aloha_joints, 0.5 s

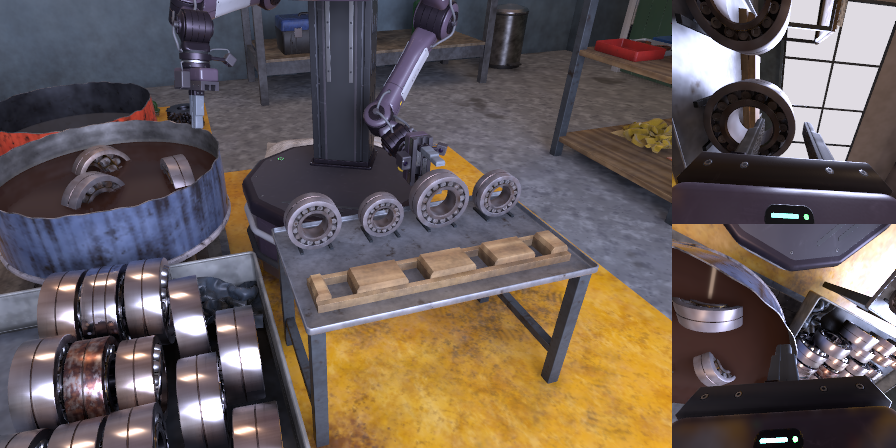R joints -55 -1 28 141 -58 -58 74, 219 -279 478, 29 1 -96, 49 86 16, 0. L joints -40 3 -24 81 67 37 -55, 264 272 413, 88 48 0, 0 0 100, 54. Torso joints 404. Base. Camera 1224 264 872, -83 -18 -52, -21 98 -1
[-0.695, 0.052, -0.426, 1.411, 1.171, 0.637, -0.964, 0.49, -0.960, -0.017, 0.491, 2.469, -1.013, -1.013, 1.296, 0.00, 0.404, 0.000, 0.000, 0.000]

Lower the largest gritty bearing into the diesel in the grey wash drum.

[-0.655, 0.078, -0.410, 1.418, 1.138, 0.591, -0.982, 0.13, -0.964, 0.027, 0.481, 2.400, -1.030, -0.702, 1.090, 0.00, 0.404, 0.000, 0.000, 0.000]
